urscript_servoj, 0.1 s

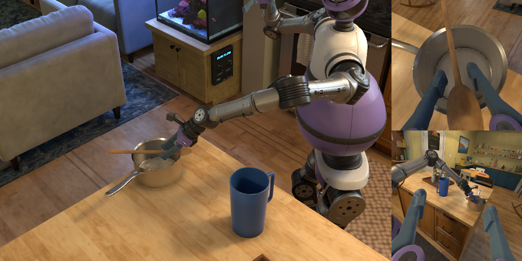R joints 49 45 -5 134 -72 60 7, 347 -127 413, 23 97 -7, 96 -24 -12, 100. L joints -60 138 32 85 -109 22 63, 690 376 105, 72 0 -70, 0 -100 0, 36. Torso joints 289. Camera 470 1681 1203, 7 -79 -61, -100 -5 -4
servoj([0.8609, 0.7935, -0.0906, 2.3414, -1.2578, 1.0496, 0.1138]) # right
rq_move(0) # right
servoj([-1.0411, 2.4167, 0.5579, 1.4878, -1.9007, 0.3899, 1.1031]) # left
rq_move(162) # left
set_torso([0.289])

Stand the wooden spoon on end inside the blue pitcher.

servoj([-1.0509, 2.4210, 0.5598, 1.4765, -1.9025, 0.3836, 1.1040]) # left
